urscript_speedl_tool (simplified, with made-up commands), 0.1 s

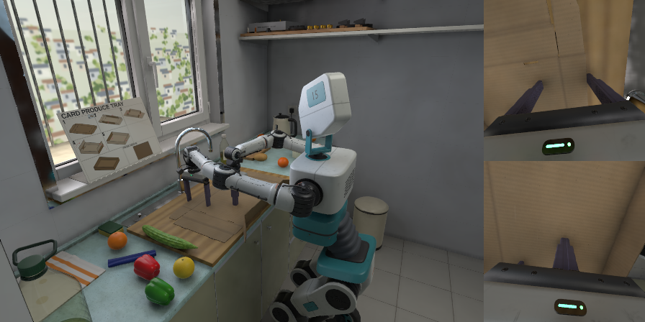R -54 723 1268, 1 100 -1, 85 -2 -52, 0. L -240 721 1289, 4 100 -2, -85 4 52, 113. Base. Camera 761, -1 37 93, 100 3 0

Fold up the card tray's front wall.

right: speedl(in_tool([0.000, 0.000, 0.000, 0.00, 0.00, 0.00]), a=5)
right: rq_move(255)
left: speedl(in_tool([0.000, -0.008, -0.046, 0.00, 0.00, 0.00]), a=5)
left: rq_move(37)
set_base([0.000, 0.000, 0.00])
